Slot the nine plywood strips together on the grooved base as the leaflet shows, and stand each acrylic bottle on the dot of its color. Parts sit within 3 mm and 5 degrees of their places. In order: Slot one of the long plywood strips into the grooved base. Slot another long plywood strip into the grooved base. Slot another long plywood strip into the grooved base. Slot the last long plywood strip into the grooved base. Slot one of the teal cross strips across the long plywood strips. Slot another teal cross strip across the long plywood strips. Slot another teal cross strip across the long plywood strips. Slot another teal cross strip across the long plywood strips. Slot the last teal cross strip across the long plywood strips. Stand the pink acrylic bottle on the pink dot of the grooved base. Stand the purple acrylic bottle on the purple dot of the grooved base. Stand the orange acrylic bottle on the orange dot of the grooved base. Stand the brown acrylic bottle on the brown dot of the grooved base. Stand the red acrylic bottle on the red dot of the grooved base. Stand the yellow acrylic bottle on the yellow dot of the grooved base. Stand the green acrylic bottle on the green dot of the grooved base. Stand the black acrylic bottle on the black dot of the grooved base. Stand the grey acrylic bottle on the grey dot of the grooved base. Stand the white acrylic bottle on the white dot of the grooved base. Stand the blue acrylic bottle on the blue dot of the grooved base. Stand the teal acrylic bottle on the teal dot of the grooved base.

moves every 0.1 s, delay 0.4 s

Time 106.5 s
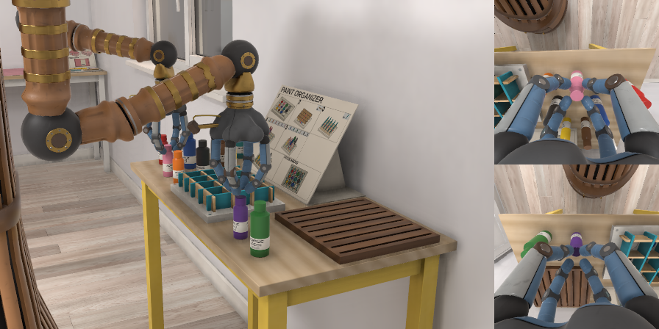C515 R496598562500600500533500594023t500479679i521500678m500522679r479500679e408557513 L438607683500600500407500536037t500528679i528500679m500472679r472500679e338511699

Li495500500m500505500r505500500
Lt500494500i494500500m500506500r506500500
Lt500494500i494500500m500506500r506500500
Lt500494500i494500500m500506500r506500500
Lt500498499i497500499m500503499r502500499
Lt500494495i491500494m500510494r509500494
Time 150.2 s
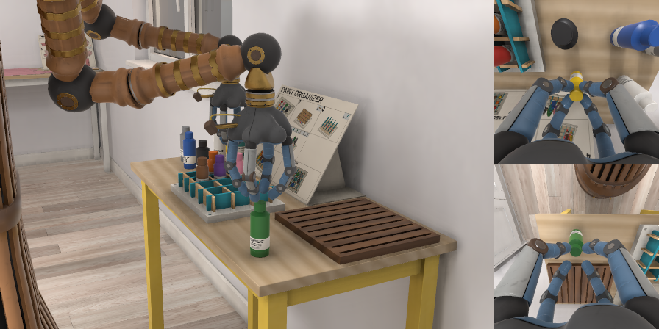C515 R506593539500600500533500594037t500471679i528500679m500528679r472500679e406542559 L486602692500600500406500533021t500520679i521500678m500480678r480500679e384512705

L472486456e488507495
L469490456e487508494
L471493455e491509492
L477495453e499512490
L486498457e506512490
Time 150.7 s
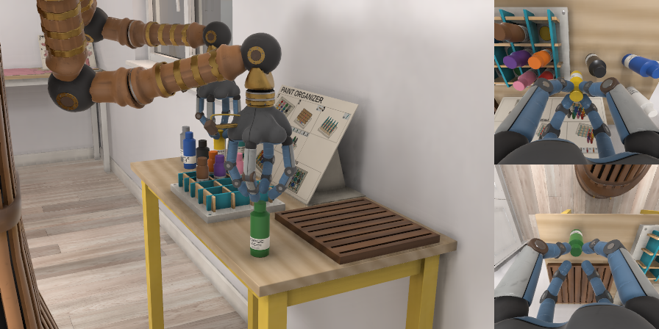C515 R506593539500600500533500594037t500471679i528500679m500528679r472500679e406542559 L477591668501600501406500533020t500520678i520500678m500480678r481500678e379515704

L494502468
L499503481
L499501492
hold
hold
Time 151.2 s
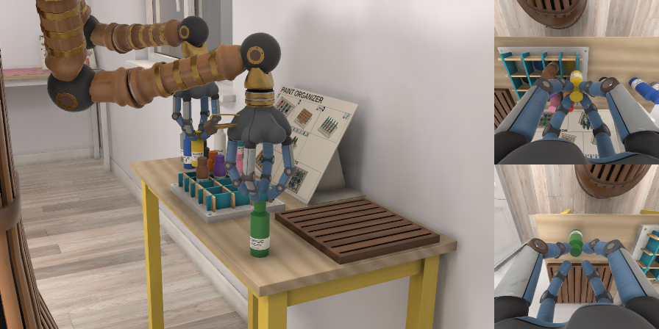C515 R506593539500600500533500594037t500471679i528500679m500528679r472500679e406542559 L463588645501600501406500533020t500519678i520500678m500480678r481500678e375521699

hold
R500509498 L499504498
R501518498 L498509498
R501519498 L498513498
R500515497 L499516499
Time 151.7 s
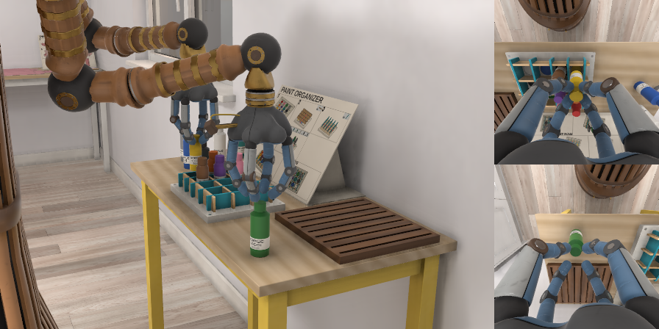C515 R506593539500600500533500594037t500471679i528500679m500528679r472500679e406542559 L463589640500600500406500533020t500519678i520500678m500480678r481500678e377522697

R499508498 L499518499
R499502499e502499503 L499517499
L500513500
L499509499
L499505499
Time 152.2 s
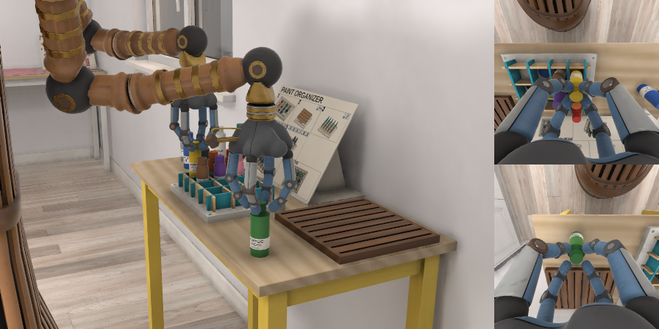C515 R507601538500600500533500594037t500471679i528500679m500528679r472500679e405543558 L463595640500600500406500533020t500519678i520500678m500480678r481500678e376523696

L500502499
hold
hold
hold
Rt500505500i494500500m500495500r505500500 L499500499t500494497i491500496m500510495r510500495
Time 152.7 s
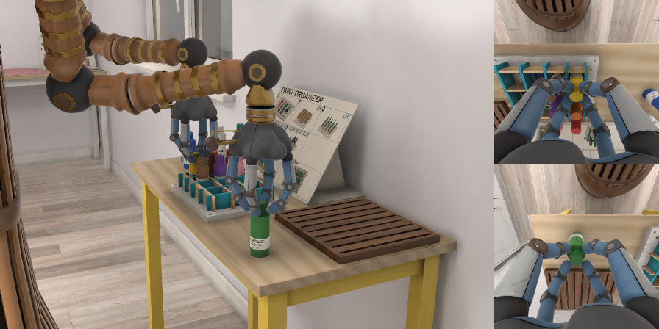C515 R507601539500600500533500594037t500471679i528500679m500528679r472500679e405543559 L463602640500600500406500533020t500519678i520500678m500480678r481500678e375525695

L499501499t500501500i499500500m500501500r501500500
Rt500505500i494500500m500495500 Li501500500m500499500r499500500
Rt500505500i494500500m500494500r505500500 Lt500501500i501500500m500498500r498500500
Rt500505500i494500500m500495500r505500500 L499500499t500502499i502500499m500498499r498500499
Rt500505500i494500499m500494500r505500500 L499496499t500503500i503500500m500497500r497500500
Rt500502499i497500498m500497499r502500499 L499487499t500506500i507500500m500494500r494500500
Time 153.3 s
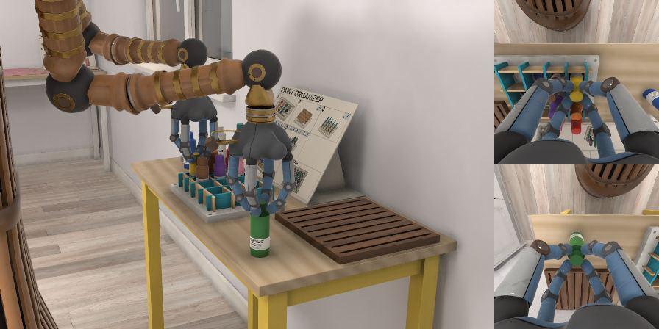C515 R507601539500600500533500594029t500476679i524500679m500525679r475500679e405543559 L463602640500600500406500533022t500521678i521500678m500479679r480500679e375525695

R499499499t500506496i490500494m500491495r509500495 L500478500i505500501
R499490501t500511493i483500490m500484490r516500491 L500472506
R499480505t500514492i479500488m500480488r520500489 L500470515
R498473517r519500489e503495508 L501478527
R496472530e500491514 L502489538
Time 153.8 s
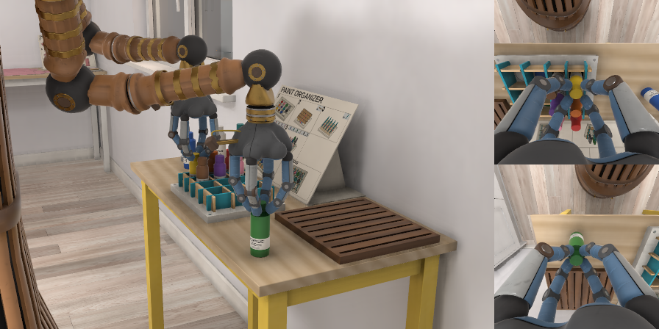C515 R507601539500600500533500594022t500479680i520500680m500521680r478500680e405543559 L463599640500600500406500533032t500526678i526500678m500474678r475500679e375524696

R495477540e497489517 L502499544
R495484545e496488517 L502506547
R495489548e495487517 L502509545
R495492547e495487517 L502509542
R495494548e495487517 L501508531
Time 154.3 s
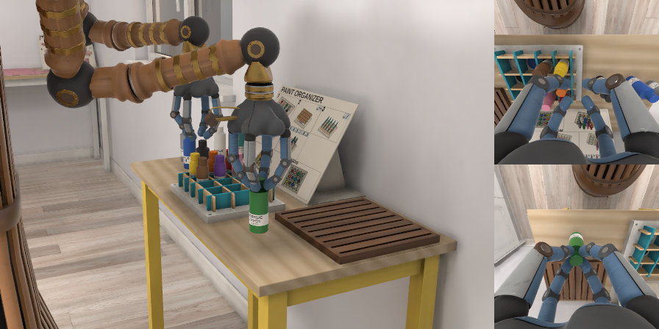C515 R506590549500600500533500594020t500480678i519500679m500520679r480500678e404540562 L464588654500600500406500533036t500528678i528500679m500472679r472500679e372518702

R495495548e496486517 L500505521500500499500
R494497548 L500501510
R494498548
R494498548
R495498548
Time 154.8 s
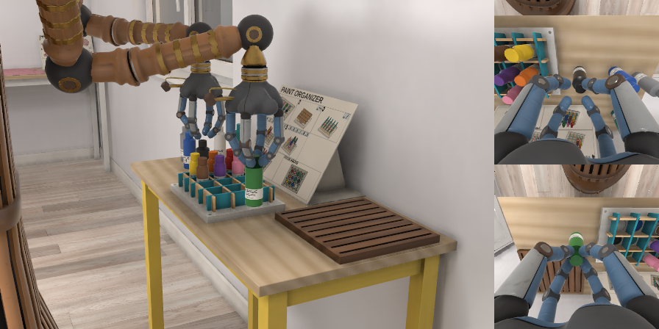C515 R503585576500600499533501594020t500480678i519500679m500520679r480500678e401534571 L465593676500600499406500534036t500528678i528500679m500472679r472500679e366512706

R495498548
R495497548
R494497547
R494498545 L499499499
R496498534
